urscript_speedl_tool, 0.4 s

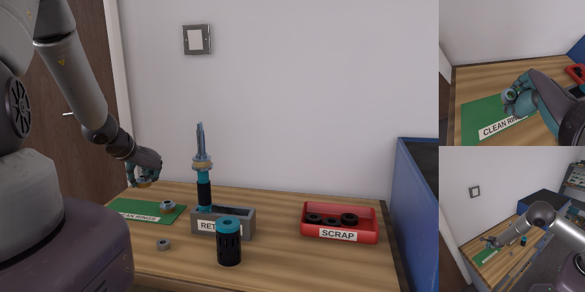R -223 363 883, -19 93 32, 85 0 53, 23, tips 15 20 125, 15 71 126, 6 44 66, -10 42 59, -22 41 53. Base. Camera 466, -1 30 95, 100 5 0

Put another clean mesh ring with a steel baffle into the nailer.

speedl(in_tool([-0.027, 0.049, -0.235, 0.00, 0.00, 0.00]), a=5)
rq_move(234)
set_thumb([0.002, 0.015, -0.003])
set_index([0.001, -0.012, -0.003])
set_middle([0.000, 0.000, -0.003])
set_ring([0.000, 0.003, -0.007])
set_little([-0.002, 0.003, -0.003])
set_base([0.000, 0.000, 0.000])
